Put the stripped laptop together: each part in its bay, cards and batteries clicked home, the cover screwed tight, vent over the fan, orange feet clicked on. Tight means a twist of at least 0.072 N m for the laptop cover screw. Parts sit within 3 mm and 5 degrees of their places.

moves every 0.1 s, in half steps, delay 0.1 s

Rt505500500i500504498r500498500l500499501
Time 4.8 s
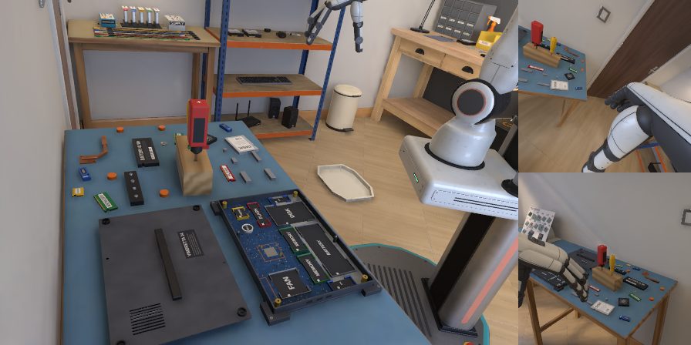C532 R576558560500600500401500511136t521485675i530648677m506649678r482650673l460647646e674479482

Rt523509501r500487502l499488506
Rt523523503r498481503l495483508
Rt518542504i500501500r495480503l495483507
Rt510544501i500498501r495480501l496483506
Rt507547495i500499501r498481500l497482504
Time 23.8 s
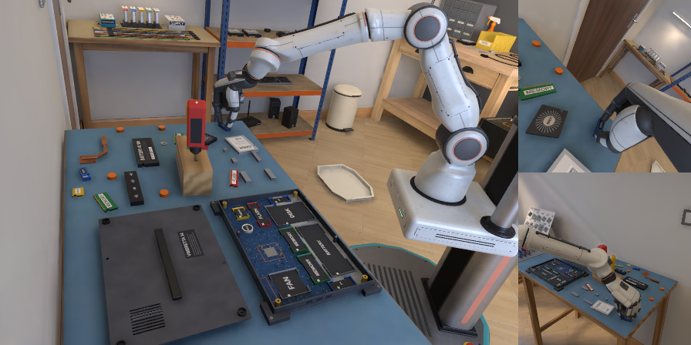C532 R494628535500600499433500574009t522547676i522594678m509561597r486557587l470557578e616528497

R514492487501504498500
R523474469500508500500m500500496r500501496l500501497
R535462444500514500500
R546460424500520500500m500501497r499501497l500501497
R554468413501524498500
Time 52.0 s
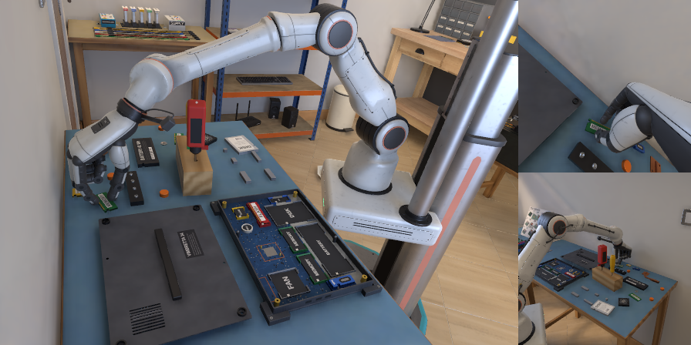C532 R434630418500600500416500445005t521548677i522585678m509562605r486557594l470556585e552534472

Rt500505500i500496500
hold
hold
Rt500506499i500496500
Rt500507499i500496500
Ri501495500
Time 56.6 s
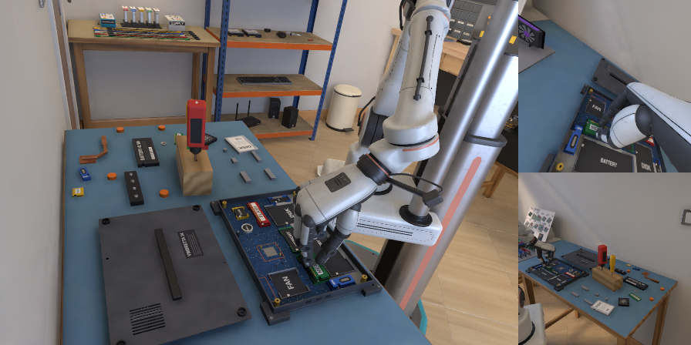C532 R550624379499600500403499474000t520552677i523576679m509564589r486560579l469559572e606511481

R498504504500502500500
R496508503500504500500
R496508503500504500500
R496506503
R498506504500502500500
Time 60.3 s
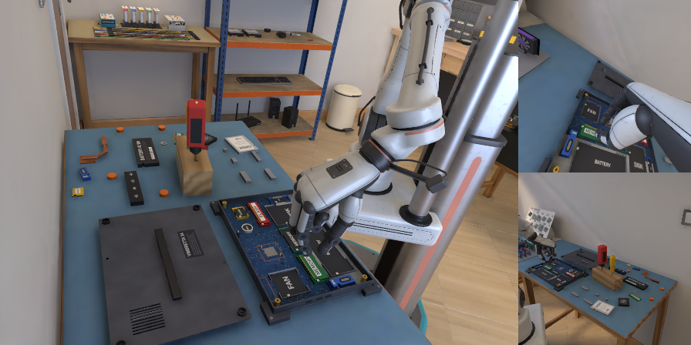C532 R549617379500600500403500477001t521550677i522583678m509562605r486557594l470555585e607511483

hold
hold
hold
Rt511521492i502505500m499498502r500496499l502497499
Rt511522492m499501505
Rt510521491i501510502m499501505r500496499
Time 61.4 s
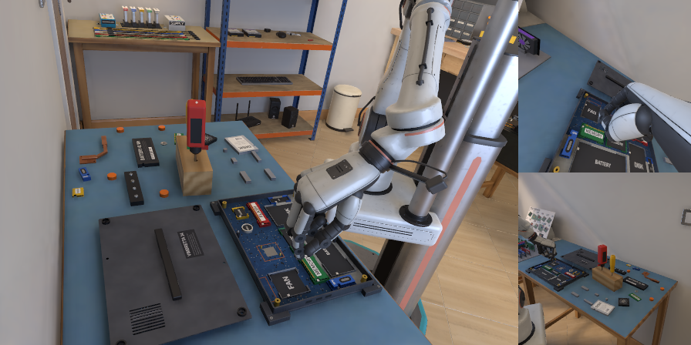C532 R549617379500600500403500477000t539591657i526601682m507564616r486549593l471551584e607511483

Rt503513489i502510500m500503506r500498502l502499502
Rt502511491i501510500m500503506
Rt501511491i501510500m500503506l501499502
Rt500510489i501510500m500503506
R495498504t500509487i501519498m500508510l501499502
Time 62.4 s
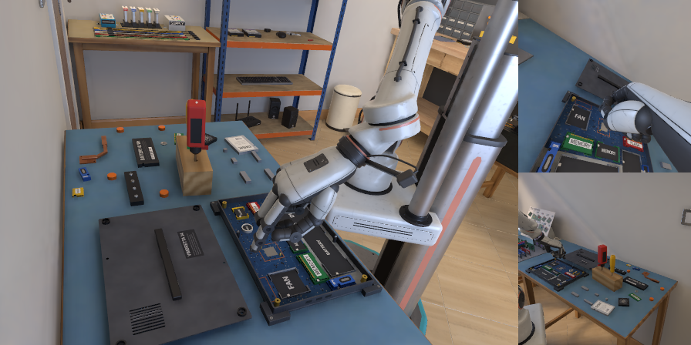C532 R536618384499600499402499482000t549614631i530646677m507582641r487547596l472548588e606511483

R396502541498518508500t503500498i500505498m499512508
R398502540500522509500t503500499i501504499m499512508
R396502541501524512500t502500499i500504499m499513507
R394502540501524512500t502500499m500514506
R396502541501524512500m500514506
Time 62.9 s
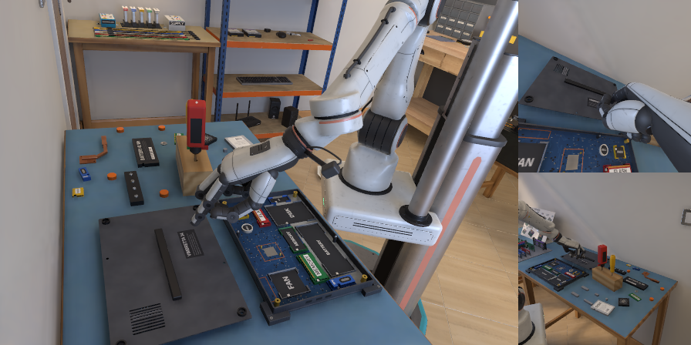C532 R508619395493600500400493500000t554614629i530653675m506601654r487547596l472548588e600512477

R396502541501524512500m500514505
R397504539501524512500m500510504
R397502539502524510500m500508504
R398502537503522511500m500505504
R395502538503522511500m500504504
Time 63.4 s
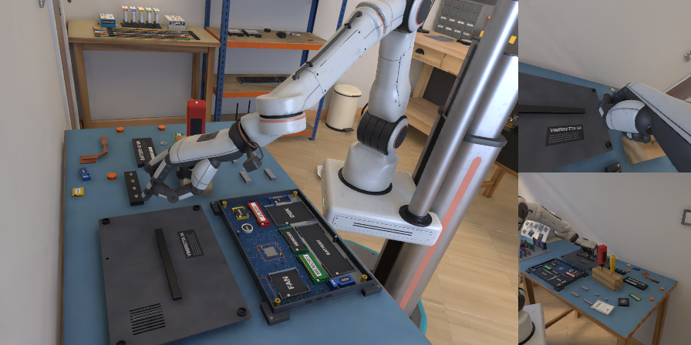C532 R479620405486599503403486521000t555614628i530652676m506619662r487547596l472548588e588516469

R396504536503522511500m500504504
R395502538503522511500m500504504
R397504539502520510500m500505503
R402508537503516508500m500505503
R414512532503514508500m500505503
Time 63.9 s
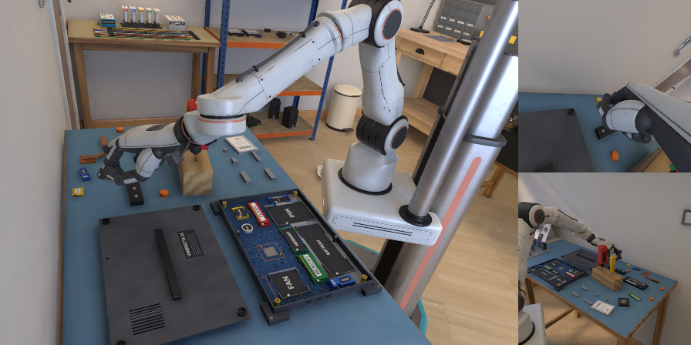C532 R451621416481598508410480539003t555614628i530652676m506626668r487547596l472548588e572524462

R436520523m500505503
R460526516502504505500m500505503
R482516509m500505503
R497504501m500505503
Rm500506502
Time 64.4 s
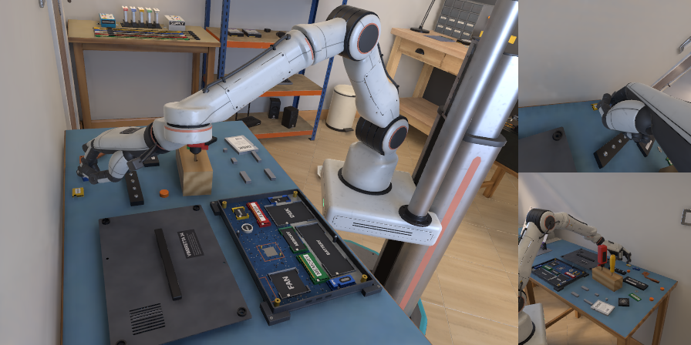C532 R438626421479597511413477543008t555614628i530652676m506634673r487547596l472548588e562532458

Rm500506502
Rm500506502
Rm500506502
R503496499m500506502
Rm500506501
Rt499500502m500504501
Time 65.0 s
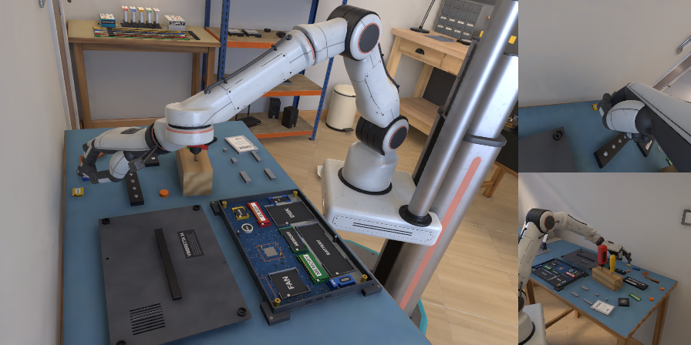C532 R438626421479597511413476543013t555614628i530652676m506645677r487547596l472548588e562532458

hold
Rt498500502l502500500
Rt498500501
R497502496t497500501
R491510486t497500501
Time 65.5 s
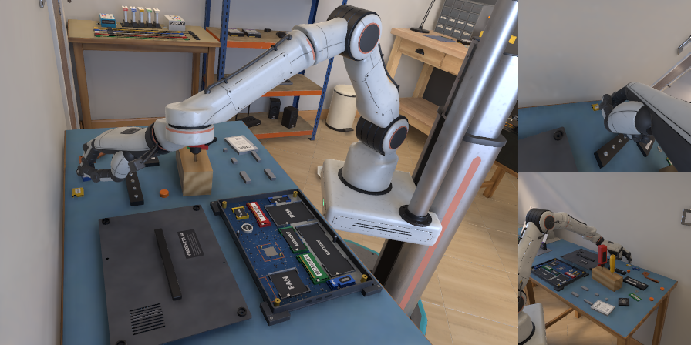C532 R438626420479597511413476543015t553614630i530652676m506649678r487547596l472548588e562532458

R488518480t497499500
R486520479t497499500
R487520482499502502500
R491524486
R496524494
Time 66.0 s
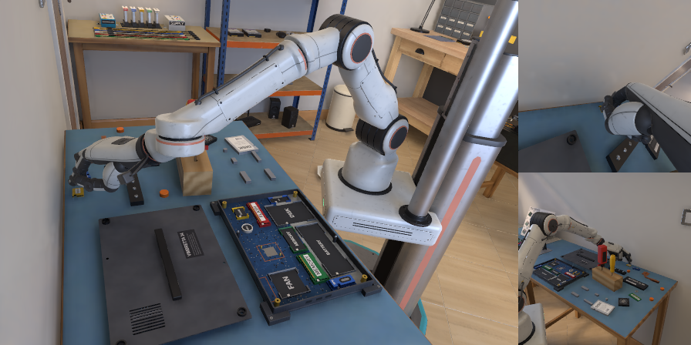C532 R435631416479597511413476544016t549614630i530652676m506649678r487547596l472548588e558537454

R500516500
R502508501
Rm500499500
Rm500497500
R501504503m500496501
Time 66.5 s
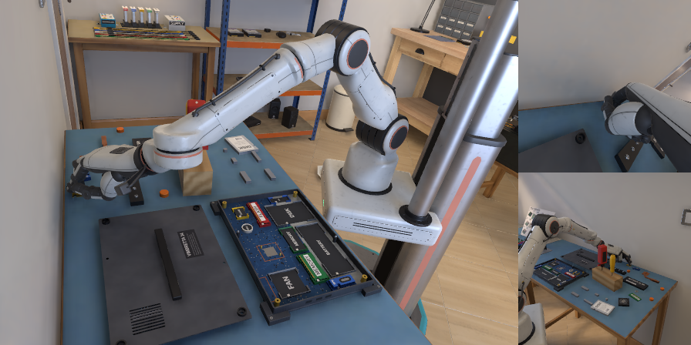C532 R434635414477597511414475544016t548614631i530652676m506651678r487547596l472548588e556539453

Rm500495501
Rm501494502
R507504504m501494502
R514504507m502494502
R521504511
R527504514m500493502
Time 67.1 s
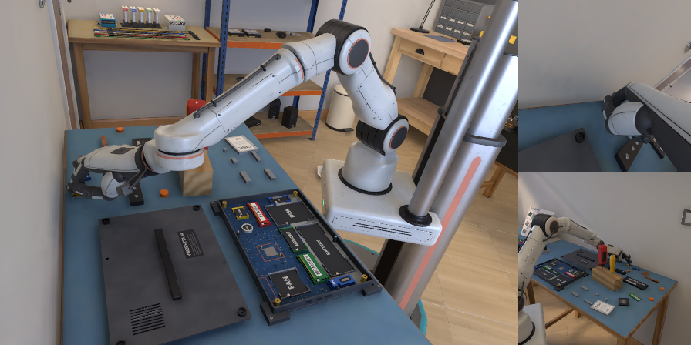C532 R434635415477597512414474544016t548614631i530652676m507650678r487547596l472548588e557539453

R533506515m498494501
R536504516m496494500
R535506516m495494499
R530506516
R523504512m498498500
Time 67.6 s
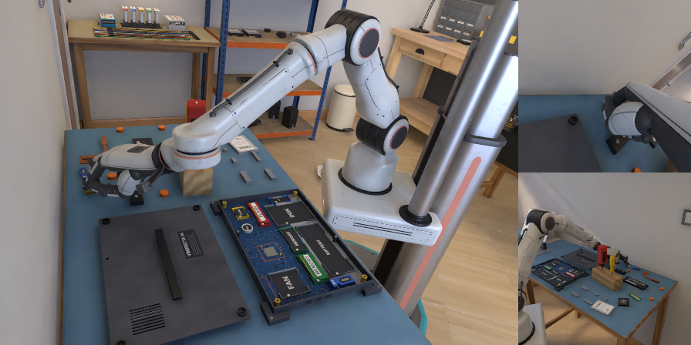C532 R442634418476596512414474543015t548614631i530652676m504647678r487547596l472548588e562533456

R518504509m502500501
R511498505m505502502
R504490505m508502502
R503478504m508500502
R504466502497500496500m502500500
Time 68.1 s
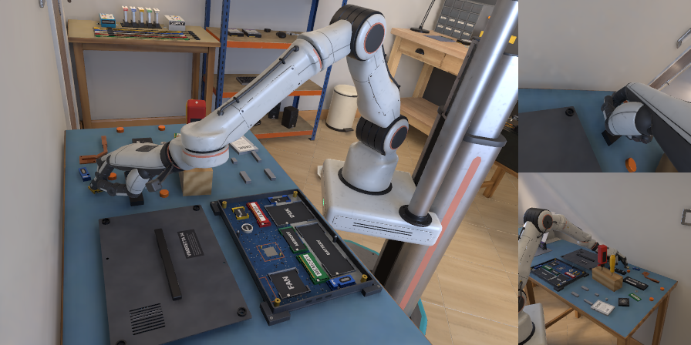C532 R445634419477597511414475544016t548614631i530652676m507650679r487547596l472548588e564531457

R504458500496500491500m497499499
R504454500492500485500m495499499
R505454498489500481500
R507454499490500479500
R507454499490500479500
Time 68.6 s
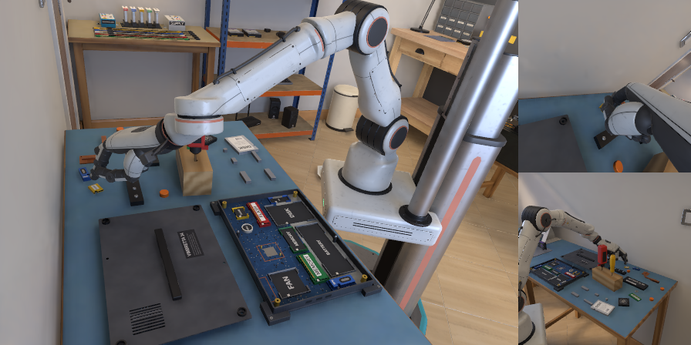C532 R446624419487599506412486545015t548614631i530652676m507649678r487547596l472548588e566528460

R507456499489500481500
R504474500
R502490501497498496500
hold
R501496503500500500500
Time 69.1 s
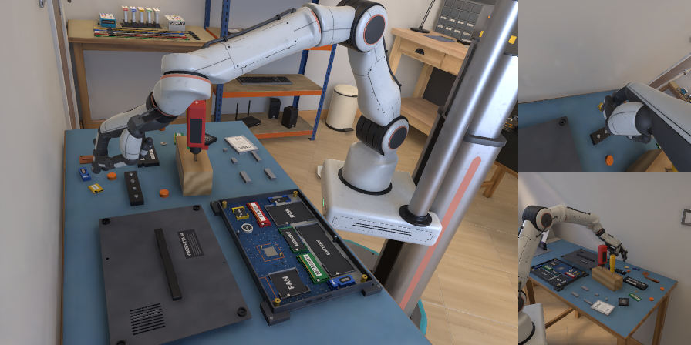C532 R448617418500600500411500545015t548614631i530652676m506649678r487547596l472548588e565528463

hold
hold
Rt498477523i494480503m499463495r499508494l498506496
Rt481413547i492477503m501417452r499510498
Rt475396542i493486501m503420432l499505497
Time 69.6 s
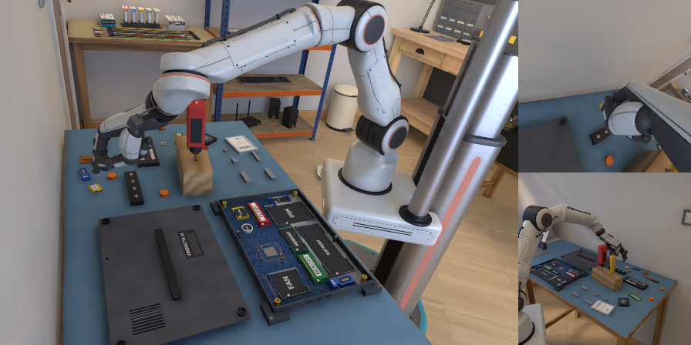C532 R448616418500600500411500545013t548610635i529648677m506641678r487548594l472549587e565528463

Rt477413522i497502499l500502500
R502498501t488451502i499512499m501491474l500502501
Rt496475499i500514498m500498491
Rt499485499i500511498m500500494
Rt500491499i500505499
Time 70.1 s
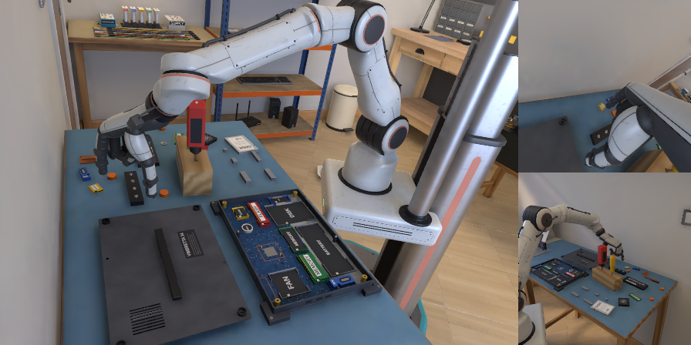C532 R448616418500600500411500545084t522497677i522643678m508561610r486557594l470555585e565528462

Rt500492498
hold
Rt503499500i502501500m500497499r500497499l502498500
Rt523515501i509505499m500498505r500493498l503495499
Rt523531504m499503510l502496500
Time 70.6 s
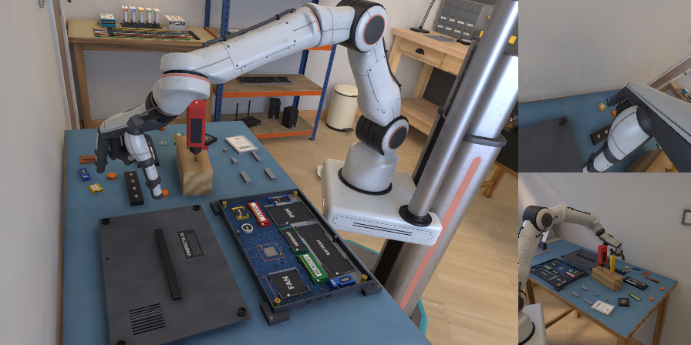C532 R448616418500600500411500545099t522485675i522648676m509561605r486556594l470555585e565528462

Rt519541504m499503511r500494500l502496501
Rt509545499m499504511r501496502l502498503
Rt507547493m499505511l502498503
Rt508546487m500506511r500498501l502499503
Rt506543482m500507511
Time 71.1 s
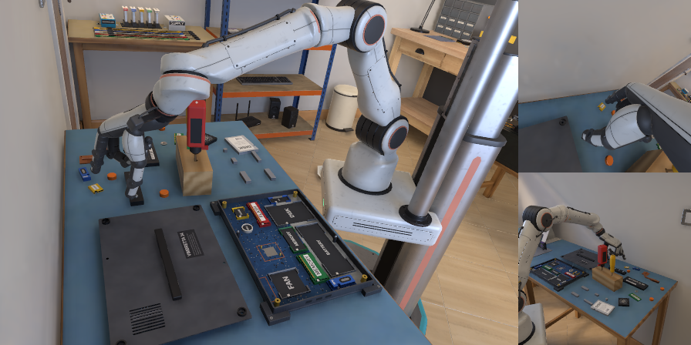C532 R448616418500600500411500545046t549542678i531653675m507564621r487548595l472549587e565528462

Rt503540477m500507510
Rt500537474m500508510
Rt497529474m500509510
Rt497520478m500510509
Rt499510486m500510509
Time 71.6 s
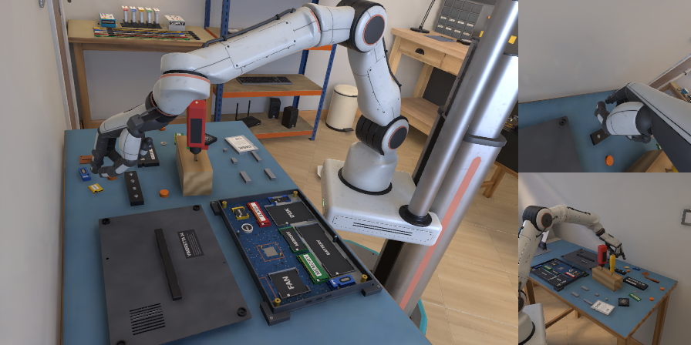C532 R448616418500600500411500545000t554604644i531653675m507576638r487547596l472548588e565528462

Rt502504493m499511509
R499486506502496496500m499512508
R493470514505492489500t502501498m499512508
R485466526506484480500m500513507
R479476536506478471500m500514506
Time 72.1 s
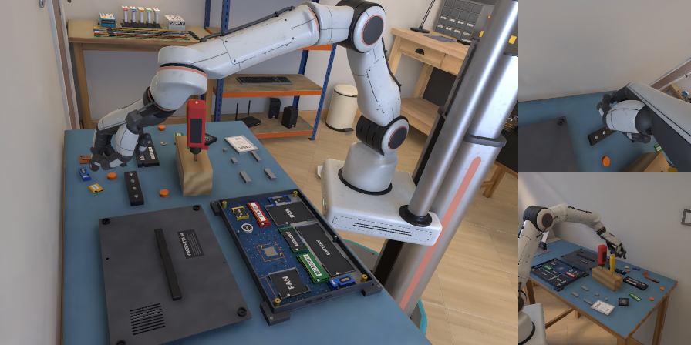C532 R447614419504600502410502543000t554614630i531653675m506594652r487547596l472548588e564529463

R476488546501472467500t501500499m500514506
R474496550494468468500m500515505
R477502553484468469500m500512504
R480506553474470471500m500509504
R482508552467472476500m500506504
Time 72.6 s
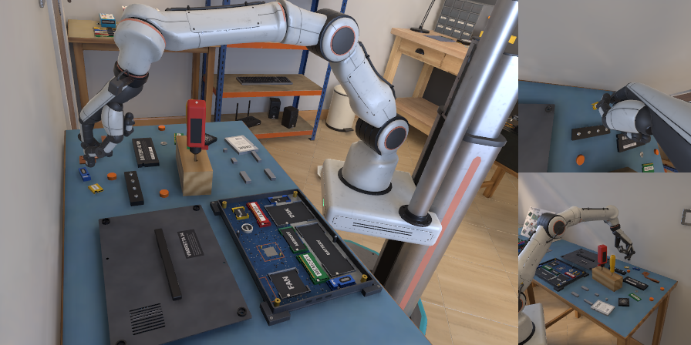C532 R443611431531595504406529518000t556614628i531653675m506616661r487547596l472548588e551537467

R484508553463474485500m500505504
R486508554457476491500m500505504
R489508553454480497500m500505503
R489510553454482506500m500505503
R491512552456482511500m500505503
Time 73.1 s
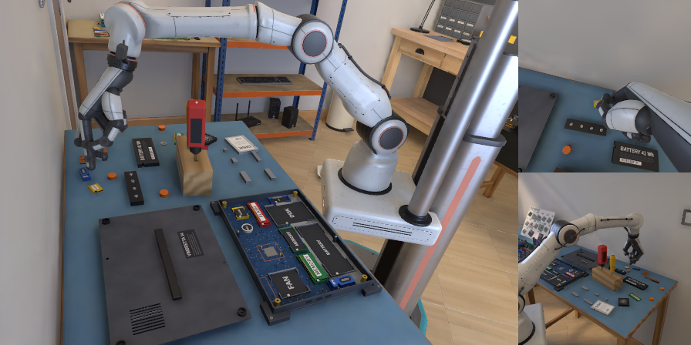C532 R439613443545588482411542481004t556614628i531653675m506625668r487547596l472548588e542542481

R492512550459482519500m500505503
R491512549462484526500m500505503
R491512547469484534500m500505503
R490514546477484540500m500505503
R484518539485480546500m500505502
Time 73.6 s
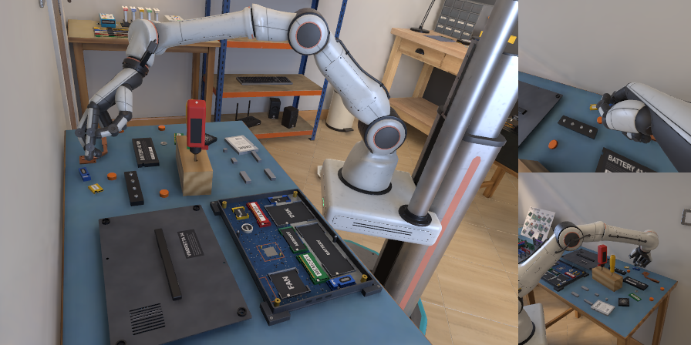C532 R435617454533585459412512454008t556614628i531653675m506633673r487547596l472548588e543540495

R476518528496476552500m500506502
R470522510508472558500m500506502
R466524492523470566500m500505502
R469528477527474557500m500505502
R479532476525482540500m500506501
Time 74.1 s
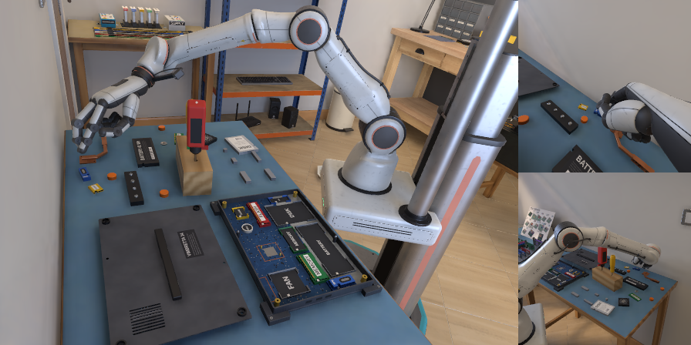C532 R426623459497594465431473433012t556614628i531653675m506643676r487547596l472548588e544539498

R488528485516490522500m500505501
R496512494t499500501
Rt498500501
hold
Rt498500501
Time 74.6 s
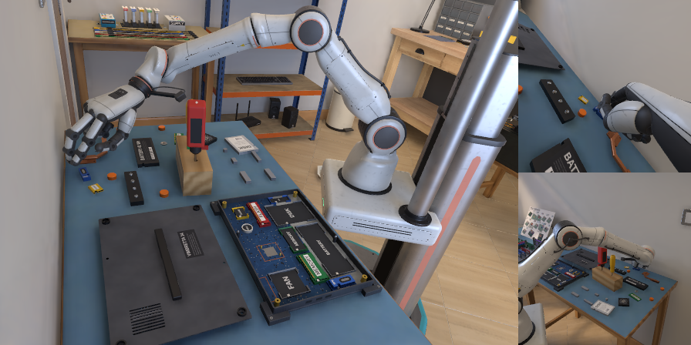C532 R422628457482595476443470424015t555614629i531653675m506649678r487547596l472548588e544539495

R503508499499500502500t497500501
R501526498
R499536497t497500501
R499532497t497500501
R503522499
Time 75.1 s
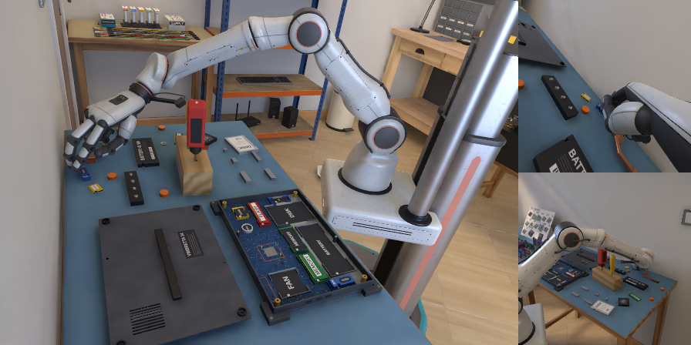C532 R421633456482595475443469424015t551614630i531653675m506649678r487547596l472548588e543541495

R502514501
R501506503
Rt499499500
R502498501
hold
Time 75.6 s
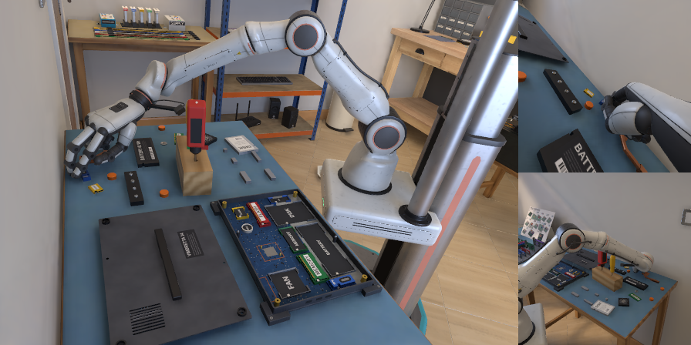C532 R421637456481595475443469424015t548614631i531653675m506649678r487547596l472548588e541542495

hold
R505498503
R510498507
R515498514
R519498519
R520498517
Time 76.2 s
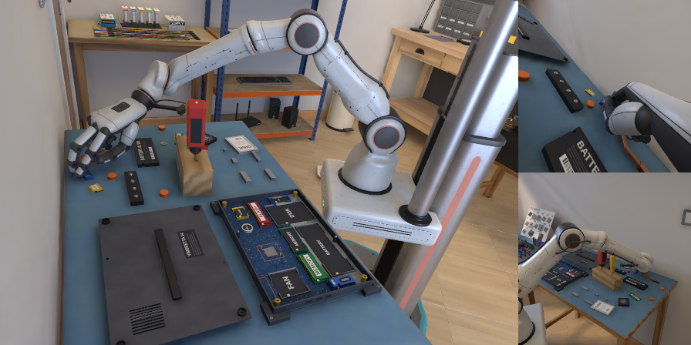C532 R423637457481595475443469424016t548614631i531653675m506649678r487547596l472548588e542541496

R518498514
R510496507
R504494502
R500484500
R500472500
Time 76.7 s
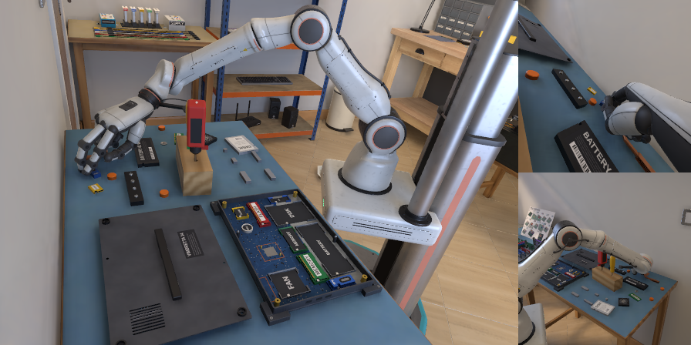C532 R426637460481595475443469424016t548614631i531653675m506649678r487547596l472548588e544539497

R504460502505500496500
R505452503514500489500
R505446503521500486500
R506448505523500482500
R505448507523500482500
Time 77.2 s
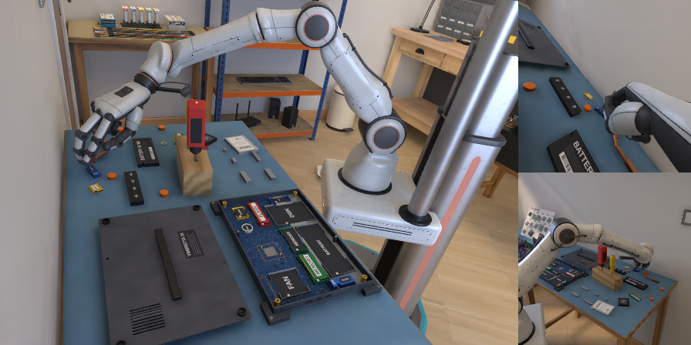C532 R427627461488598483442479422016t548614631i531653675m506649678r487547596l472548588e547536495

R505448507524500483500
R506460505517500489500
R504480502507500495500
hold
hold
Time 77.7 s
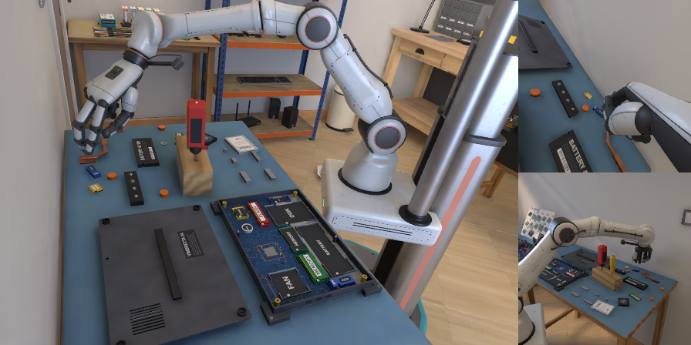C532 R428616463500600499440499420016t548614631i531653675m506649678r487547596l472548588e547536492

Rt500496505i498496501m500492500r500503499l500502499
Rt489440541i491473503m501429473r499510498l499506496
Rt475396546i491480503m503414432
Rt475401535i494490501m502434434l499504498
Rt482429508i498508499l500502500
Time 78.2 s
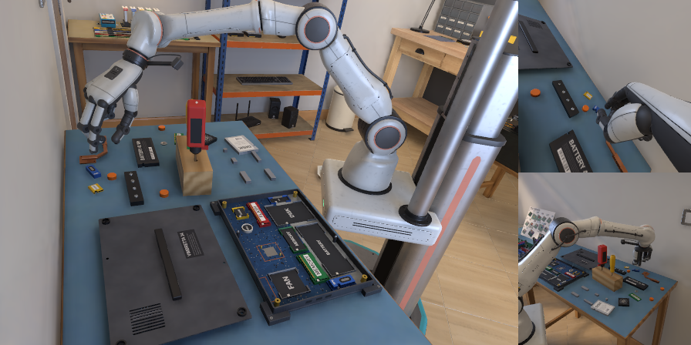C532 R428617463500600499440499420020t539565668i523632679m507581652r486555594l471553585e546536492

Rt494467500i500513499m501497490r500501500l500502500
Rt499481499i500514498m500500494
hold
Rt500492498
hold
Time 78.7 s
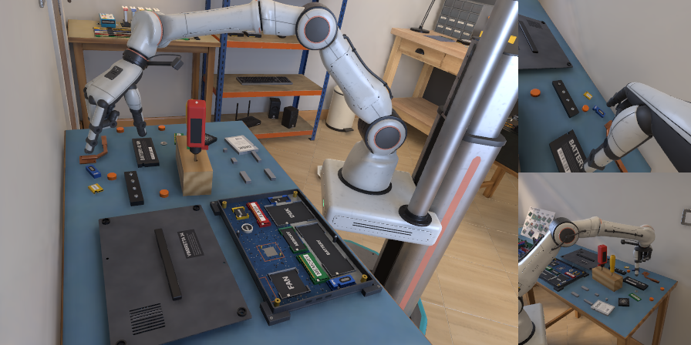C532 R428617463500600499440499420094t522489677i521647676m508562606r486557594l470556584e546536492

hold
hold
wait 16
Rt500501500i500496501
R503490504t500506501i500487502
R504482505t500511502i500483502
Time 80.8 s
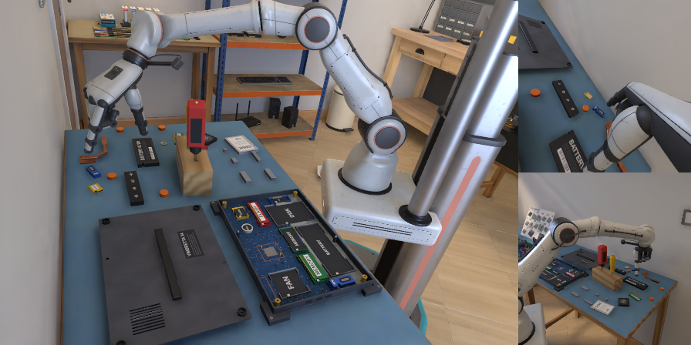C532 R428617463500600499440499420098t522485675i521646677m508562606r486557594l470556584e546536492

R507478508500502500500t500515501i500486501
R511480513500506500500t500513500i500489500
R517484520500508500500t500510500i500489500
R519488525500510500500t500510500i500489500
R521494529500512500500t500512500i500489500
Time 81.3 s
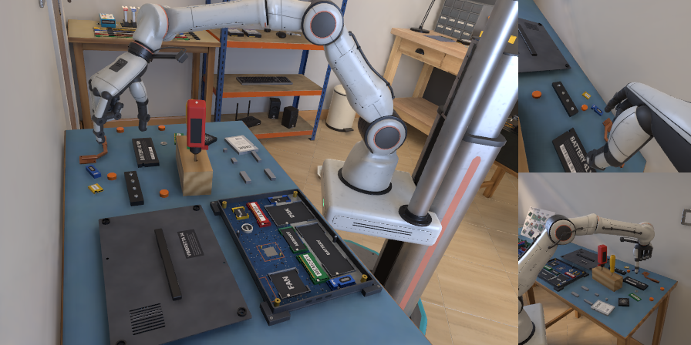C532 R431612466500600499436499423068t522503677i521623678m508562606r486557594l470556584e550533493

R521496529500514500500t500511500i500489500
R522498527500514500500t500510500i500489500
R520500526503514499500t500510500i500488500
R520502526503514499500t500510500i500487500
R519500525500514500500t500510500i500487500
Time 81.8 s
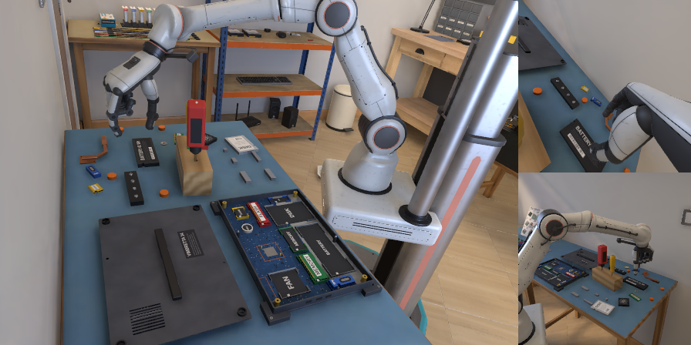C532 R436612473500600500427500432042t522520677i522606678m508562606r486557594l470556584e557527494

R519500523500514500500t500510500i500487500
R519502523500514500500t500510500i500487500
R518502523500514500500t500511500i500493500
R518502523500514500500t499511500i500493500
R518500523502514501500t500511500
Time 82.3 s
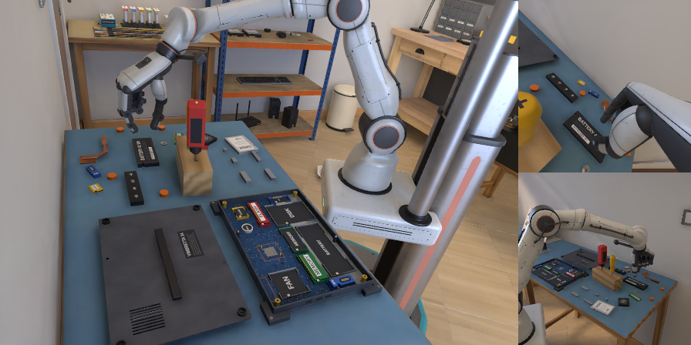C532 R440613479500600499418499442018t522536677i522589679m508562605r486557594l470556584e564523495

R517500520503514499500t500504500i500497499
R516502522501514498500t501510497i502488496m500500498r500500498l500500499
R518502523500514500500t500502500i500499500m501500500r499500500l500500501
R518502523500514500500t500504500l500500501
R518500523500514500500i499506502m500500501r500500501l500500501
